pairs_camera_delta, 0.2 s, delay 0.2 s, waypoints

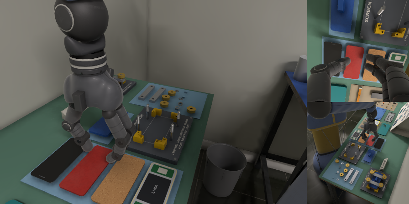R -115 98 430, -3 87 50, 96 15 -21, 41, tips 0 -33 177, 15 31 178, -15 31 178. Camera 1157, 4 -87 -50

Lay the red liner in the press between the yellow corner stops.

position x=-20 y=+16 z=-14 rotation rx=-0.2 ry=+4.3 rz=+3.1 grip=+1 thumb thumb_x=+0 thumb_y=+0 thumb_z=+0 index index_x=+0 index_y=+0 index_z=+0 middle middle_x=+0 middle_y=+0 middle_z=+0
